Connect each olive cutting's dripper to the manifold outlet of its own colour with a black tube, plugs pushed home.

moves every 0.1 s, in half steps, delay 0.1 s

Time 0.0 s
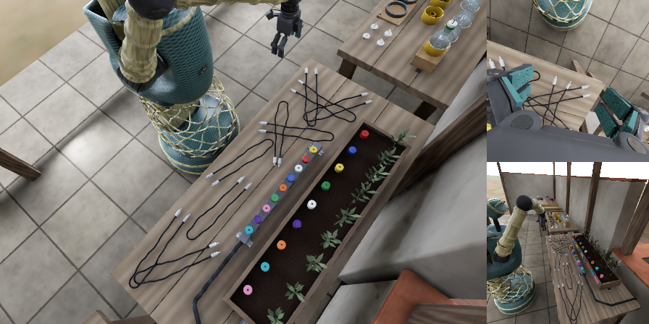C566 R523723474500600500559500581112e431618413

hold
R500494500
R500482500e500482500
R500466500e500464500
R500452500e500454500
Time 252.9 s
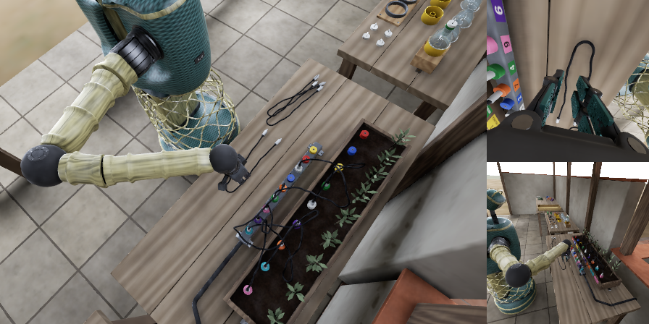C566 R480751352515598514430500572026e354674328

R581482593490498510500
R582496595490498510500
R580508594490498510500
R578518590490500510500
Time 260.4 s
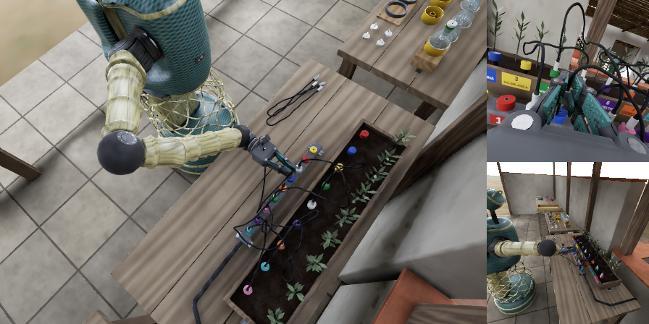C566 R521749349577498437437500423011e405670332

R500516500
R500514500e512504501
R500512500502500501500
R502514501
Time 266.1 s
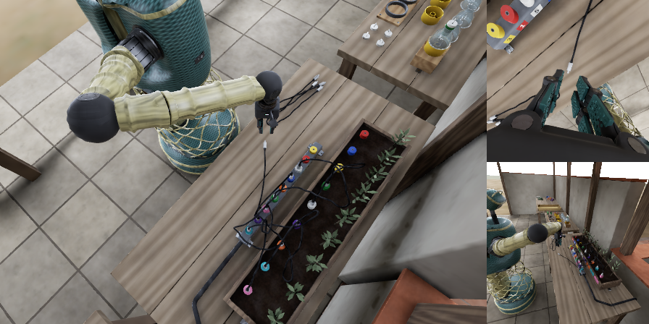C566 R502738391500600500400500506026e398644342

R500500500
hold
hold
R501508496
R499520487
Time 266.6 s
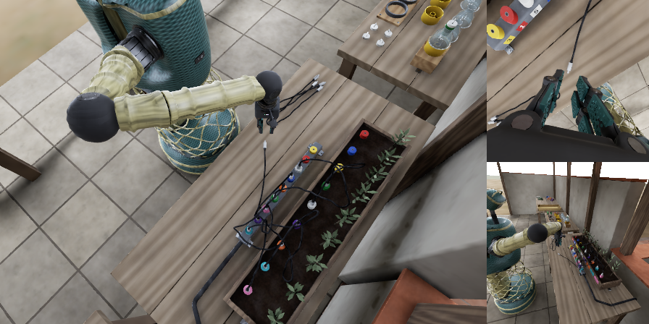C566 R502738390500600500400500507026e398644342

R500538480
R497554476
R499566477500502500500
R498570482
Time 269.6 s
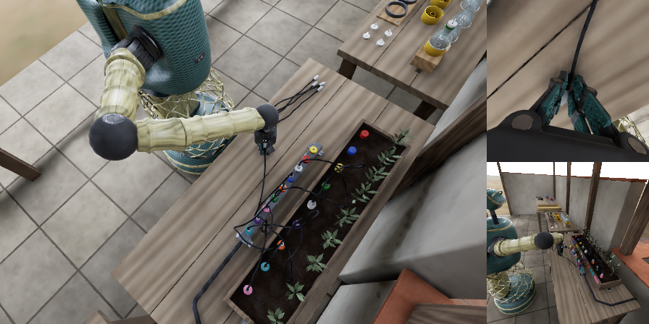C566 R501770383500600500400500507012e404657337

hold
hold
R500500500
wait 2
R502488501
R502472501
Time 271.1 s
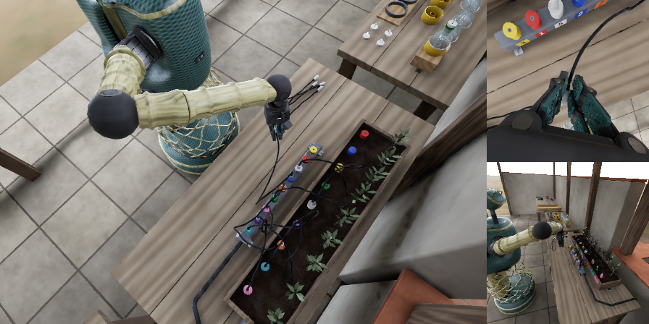C566 R514742387505598481403500476011e412640349

R546468508459464485500
R544470507461466482500
R544474507462468478500
R546476504461468475500e521474532
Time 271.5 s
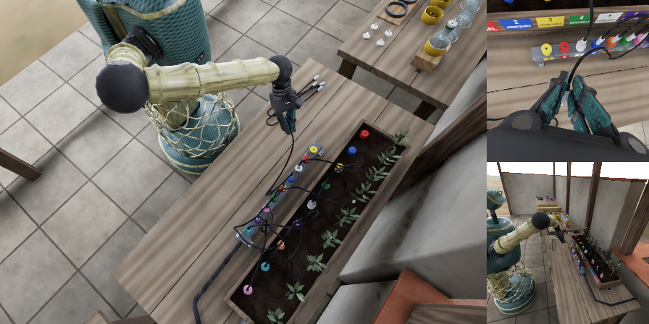C566 R524735389524587457412500452011e419631359

R546478504461470472500e520482527
R549478503462472470500
R550480502463474469500
R552480500466476466500
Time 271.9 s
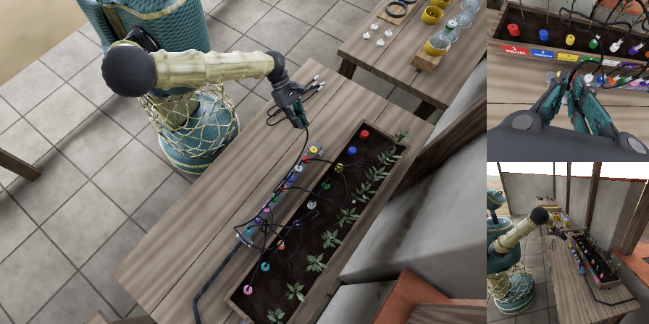C566 R534730389550565443425500434011e424628364

R554482497465478463500
R558486495465482460500
R565488492463490459500
R572490485466496458500
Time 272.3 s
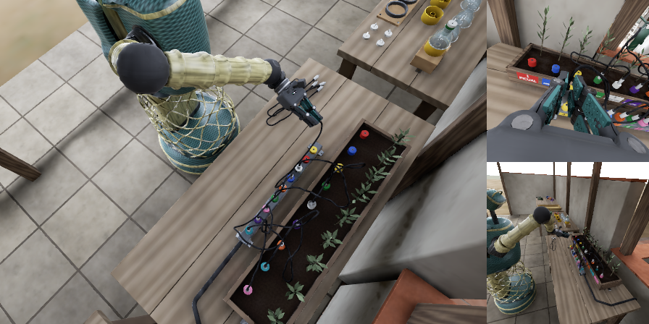C566 R546726388572533439435500424011e435632367

R586498473470498463500
R594510462477498471500e580556518
R590522454486500482500e563552511
R577528452e542546500
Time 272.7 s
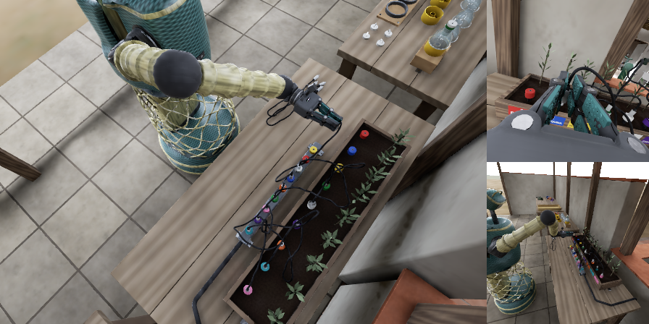C566 R566727382577502436436500423011e451644370

R556528456e526540494
R540524465e516528494
R526520477e512520497
R516512484e507512497
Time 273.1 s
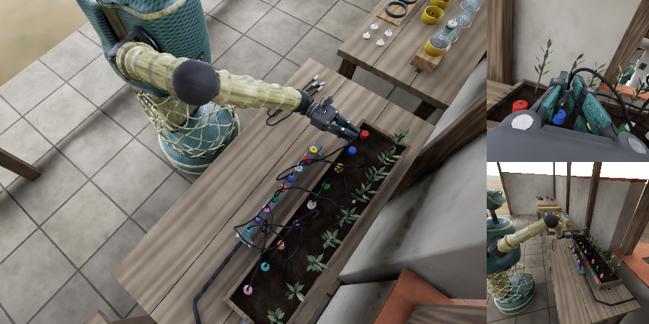C566 R577732374577500436436500423011e456650370

R509508491e504508498
R503504495e501504498
R501502498e500502500
hold
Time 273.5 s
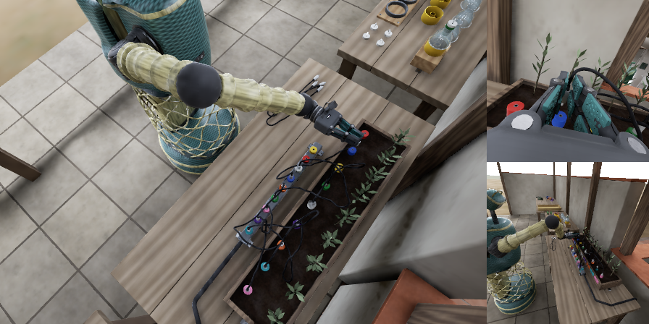C566 R579733372577500436436500423011e456651369

R500500500
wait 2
R498504499
R497510498
R498516496
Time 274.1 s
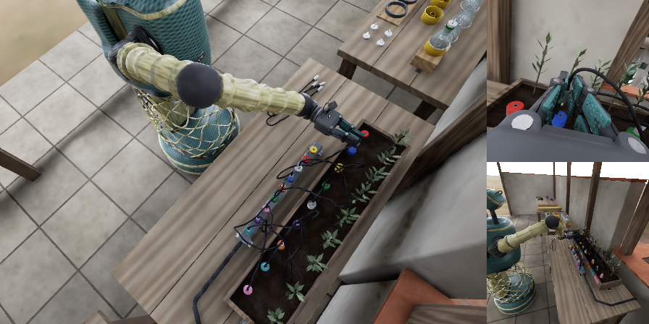C566 R579734372577500436436500423011e456652369

R498520496
R497522498
R498520499
R500516500
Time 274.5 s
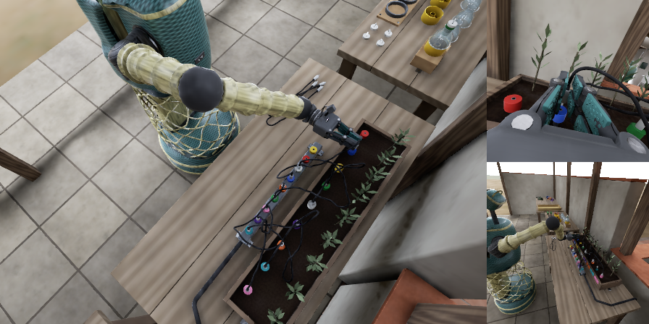C566 R578738371577500436436500423011e458655368

R502512501
R500514503502498501500
R502520501
R502524501
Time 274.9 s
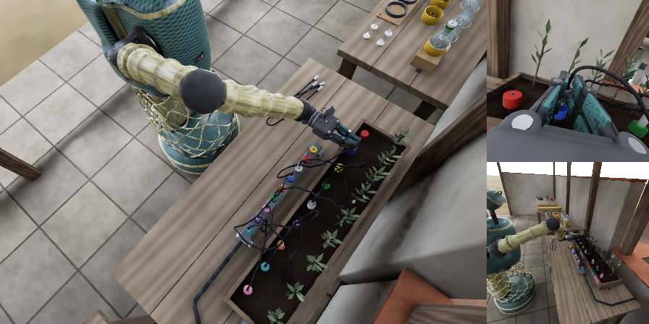C566 R578740371577499436436500423011e458656368

R502526501504500505500
hold
hold
R502518501e500496503
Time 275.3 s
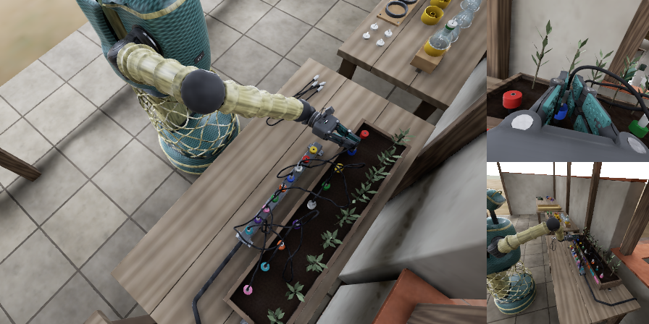C566 R578740371577498436436500423011e459657368

R503508502
R504492505
R504476508
R504468505
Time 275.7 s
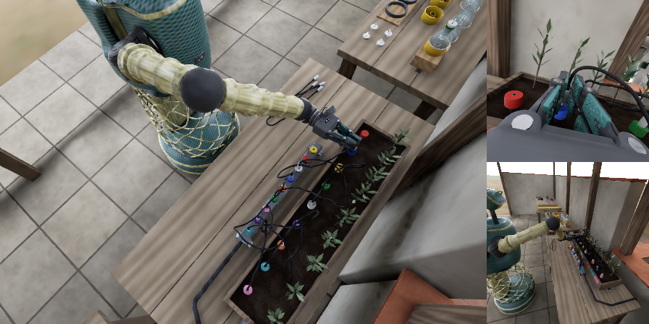C566 R579738372577501436436500423011e457654369

R500476503
R502488501
hold
hold
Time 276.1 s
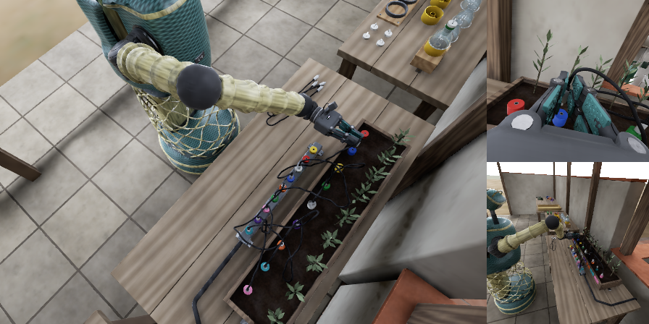C566 R579734372577502436436500423011e456652369

R499498502
hold
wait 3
R500504497
R498508496
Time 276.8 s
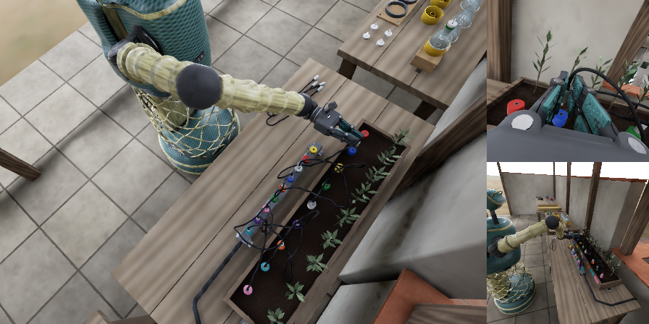C566 R579734372577501436436500423011e456652369

R496514495
R498518496
R500520497
R498518499e508508503
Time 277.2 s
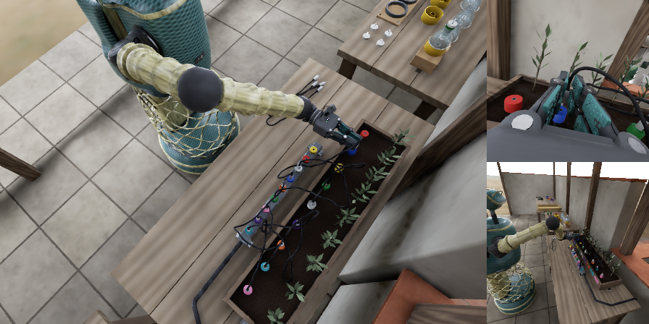C566 R579738371577501436436500423011e457654368

R500514500
R499512502
R502514501502500501500
R502520501
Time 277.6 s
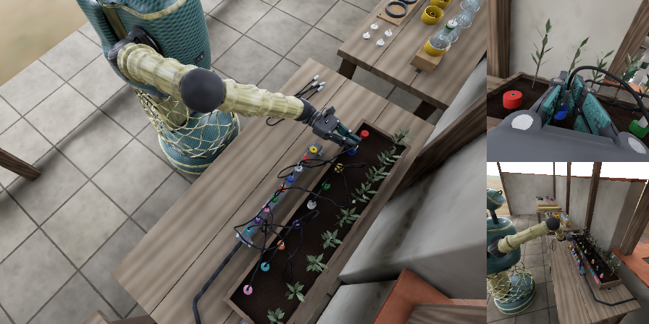C566 R578739371577500436436500423011e458656368

R502524501
R502526501504500505500
hold
hold
R502518501
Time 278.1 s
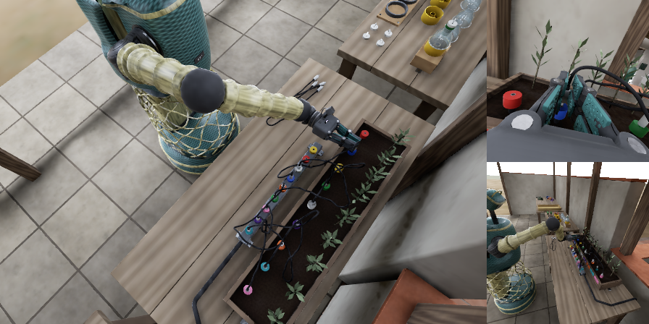C566 R578740371577499436436500423011e459656368

R503508502
R504492505
R504476508
R504468505
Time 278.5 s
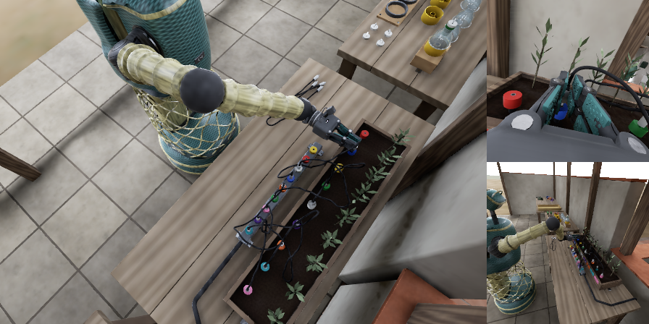C566 R579739371577502436436500423011e457654368

R500476503e494480505
R502488501
hold
hold
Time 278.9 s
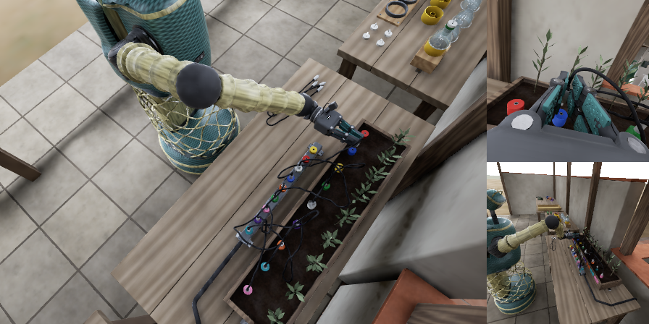C566 R579734372577502436436500423011e456651369

hold
hold
R498504499
R497508498
R496514495
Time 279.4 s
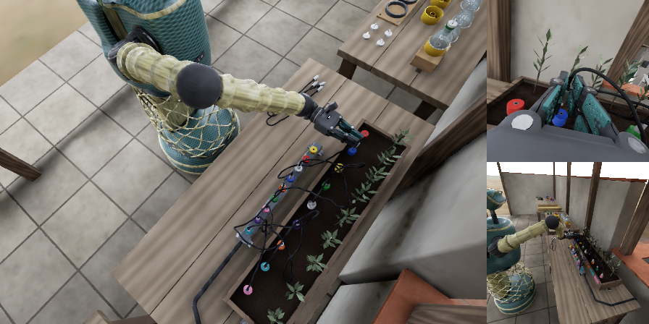C566 R579735372577502436436500423011e456652369

R496518495
R497518498
R498514499
R500514500
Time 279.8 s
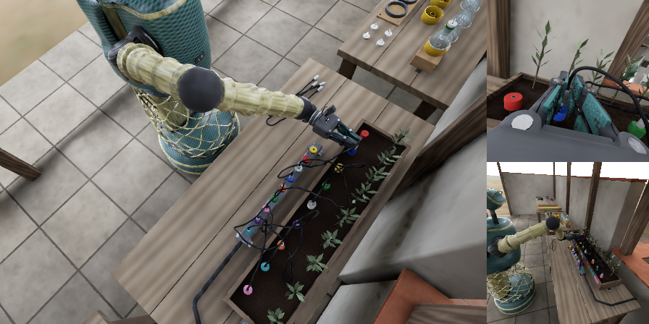C566 R578739371577502436436500423011e457654368

R500514500
R500514500502500501500
R500518500
R501518498
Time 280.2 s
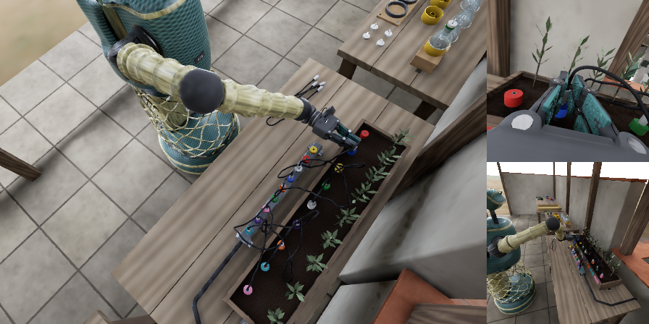C566 R578740371577502436436501423011e458656367

R501518498
hold
hold
R504528498504500508500
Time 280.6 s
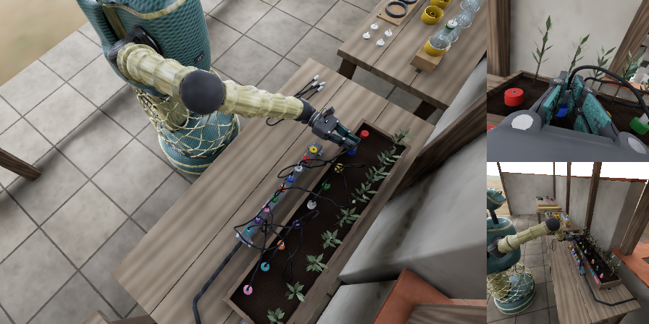C566 R578741371577501436436501423011e458656367

R503540500506500509500
R503544500506498509500e506510499
R501542498507498510500e504508501
R501542498
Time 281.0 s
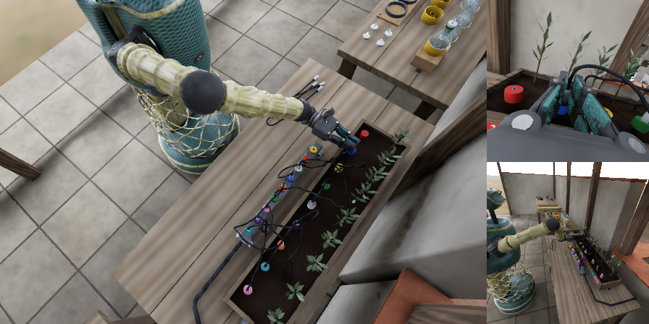C566 R578743371577503436436500423012e459657368

R501536498
R500524500505500506500
R499512502502500504500
R499500502500500500500
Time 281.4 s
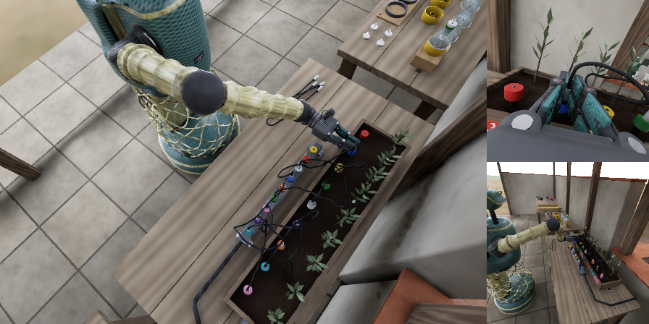C566 R578743371577504436436500423011e459657368

R498492503498500499500
R498490503
hold
hold
R498490503500500497515
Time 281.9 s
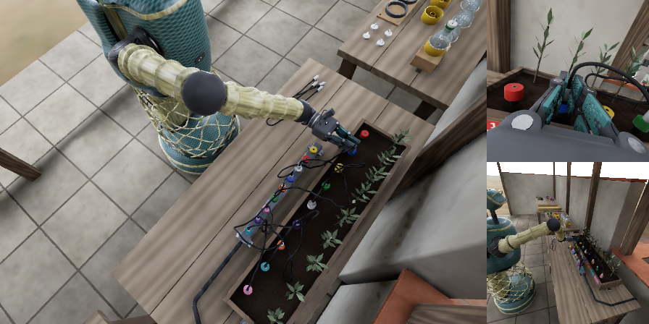C566 R578743371577503436436500423011e458657368

hold
hold
hold
R496500502
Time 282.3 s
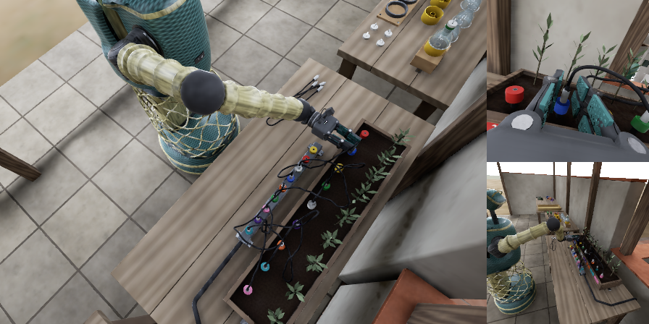C566 R578742371577502436436501423026e458656368

R490498507
R479498519
R465500532e497484505
R443496548e493476507
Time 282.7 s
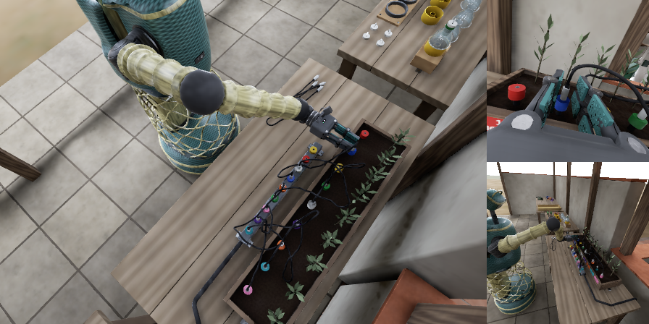C566 R575742374577502436436501423026e457655368

R421490566e489472509
R407488578502500504500e484468508
R405486582506502509500e478464506
R414488576515498520500e461456496
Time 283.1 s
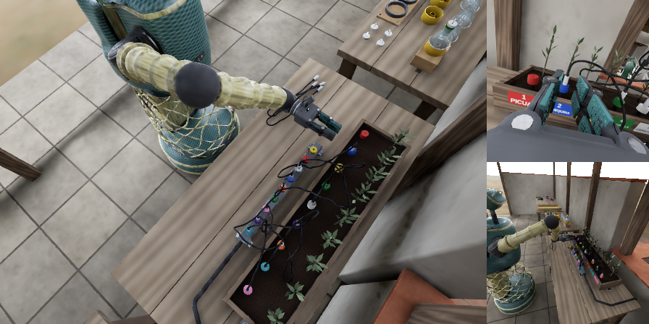C566 R557740389577505437437500423026e454647369

R426492565526492536500e431444483
R438494556533482546500e405438471
R447500550536470550500e390444465
R456502545532462552500
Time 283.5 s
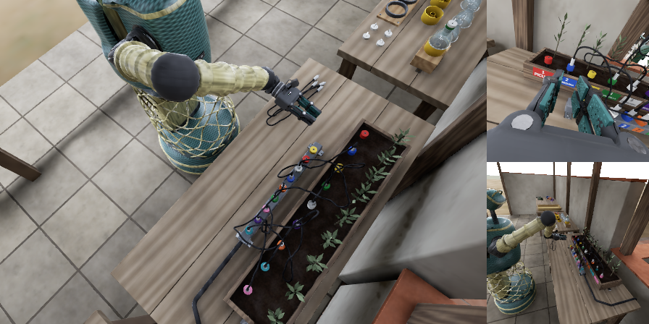C566 R542739403577537448444499417026e436636364

R460504542526456553500
R463504542521456550500
R468504538516458543500
R471504533512460538500
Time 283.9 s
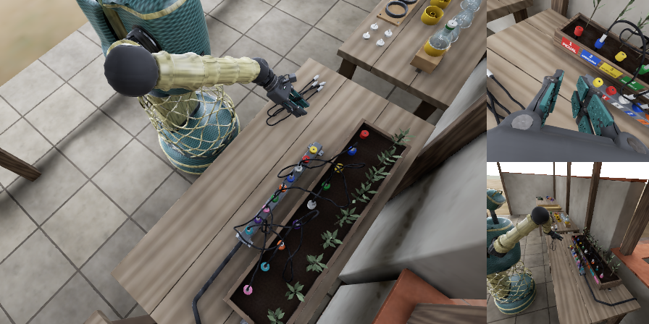C566 R533740411568571480472499404026e419623366

R475506529507464535500
R478504524505468528500
R482504522503470524500e495488511
R480506520501470526500e492542445
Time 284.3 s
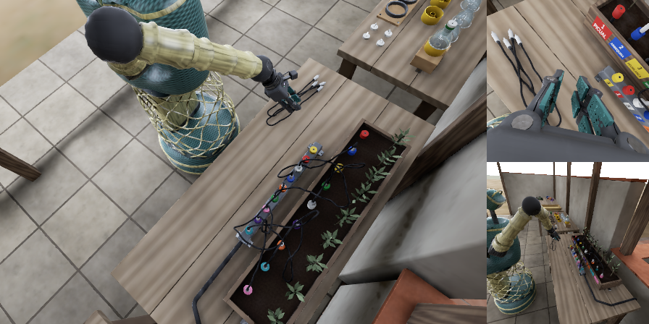C566 R527741417553585498498499400026e417614376

R473514525499462529500e497578412
R466518534497452532500e507580421
R461524544492444529500
R458532549492438521500
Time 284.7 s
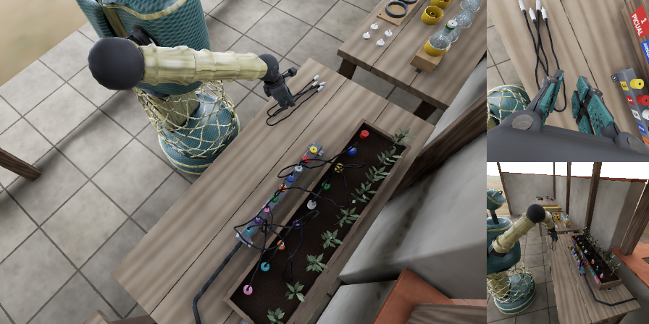C566 R521744424532594509529500404026e418628361

R459542544495442514500
R464548536498450506500
R473548527500464503500
R484544518502478501500
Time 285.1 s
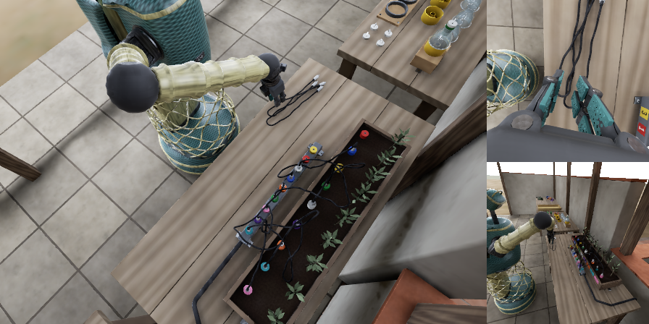C566 R513754432519597516564500423026e424638355

R493534510500488500500
R497522505
R498510503
R500504500
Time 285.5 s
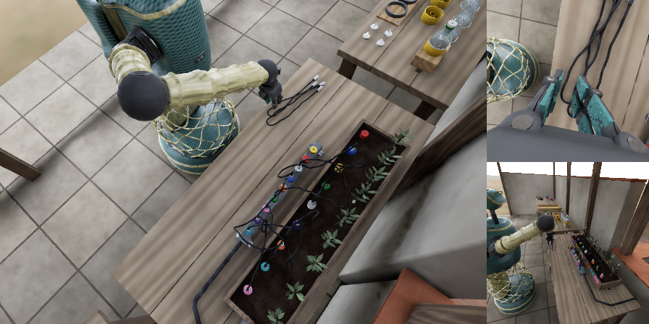C566 R511760434517597517570500428026e426641355

R501502498
hold
hold
R497502500500500500489
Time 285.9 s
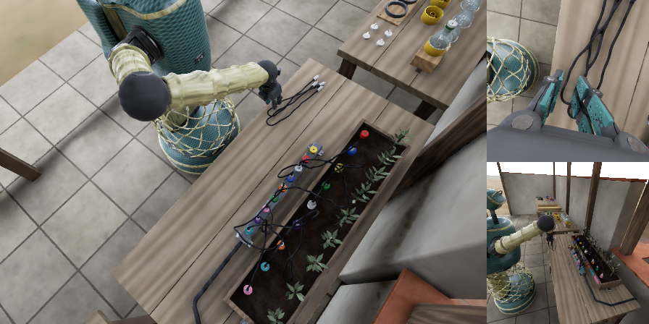C566 R511760434517597517570500428026e427641355

R494504498
R492508497
R494512498
R496518499
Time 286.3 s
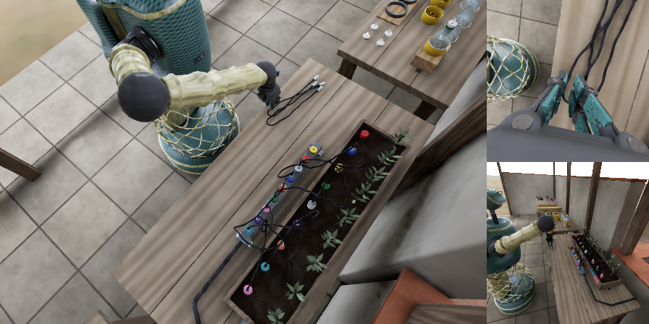C566 R510762434517597517570500428015e426641354

R497522500
R499524502
R502524504
R502518504
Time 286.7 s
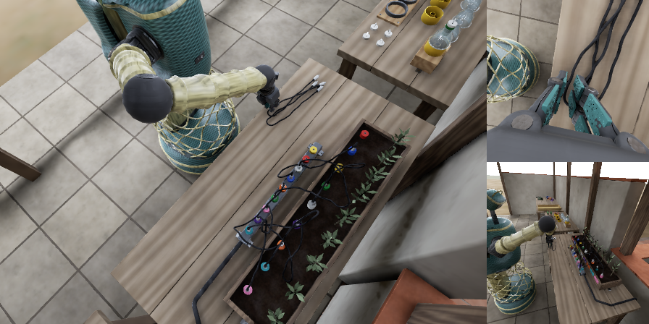C566 R509767434517597517570500428016e429643355

R502512504
R500508503
hold
hold
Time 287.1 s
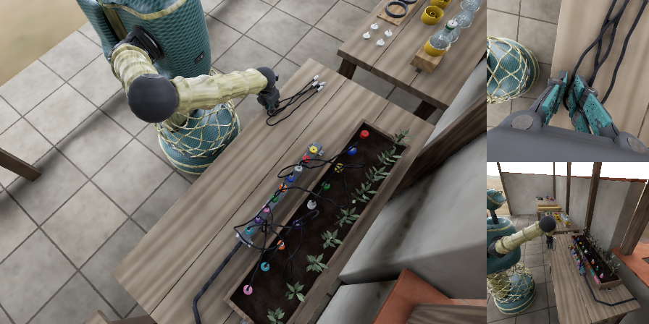C566 R510769435517597517570500428015e431644355

R500502500500498500485
hold
hold
hold
hold
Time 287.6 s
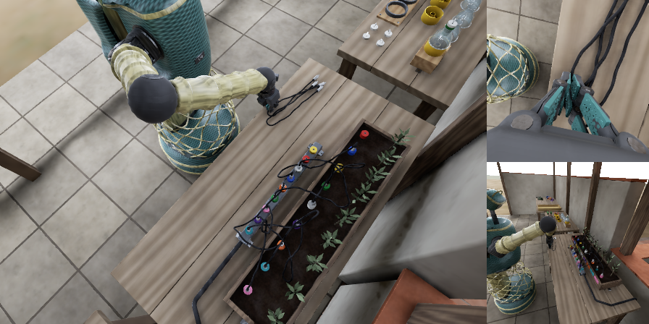C566 R510769434517597517570500429005e431644355

hold
R500486500
R502472501
R503452502
R507434505
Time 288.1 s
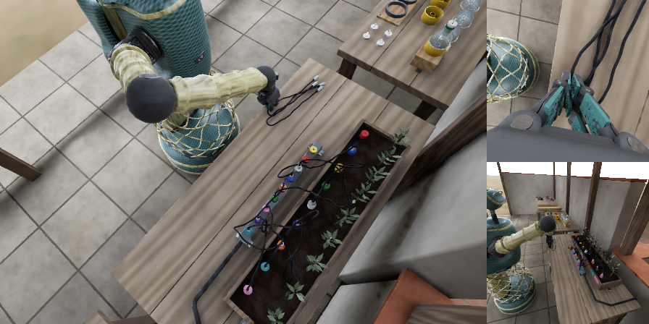C566 R510765435517597517570500429005e428642355

R510416507
R513408512
R517404514
R520402514
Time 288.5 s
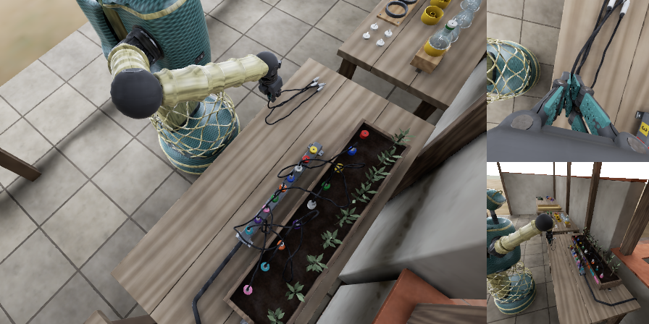C566 R512747436517597517570500429005e421636356

R521402515
R521404515
R523406516e489470519
R524406517e492470521
